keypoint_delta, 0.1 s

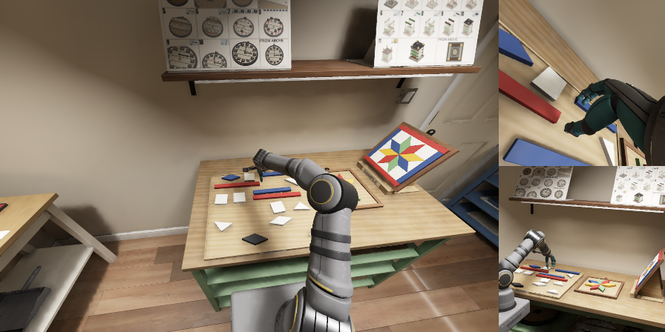R 63 585 624, 8 100 -1, 8 1 100, 47, tips 12 9 105, 20 69 105, 6 69 106. Base. Camera 645, 0 64 77, 100 0 0

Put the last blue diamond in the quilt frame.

R414499516482501501498501499t500500500i500500500m500500500 B500500500
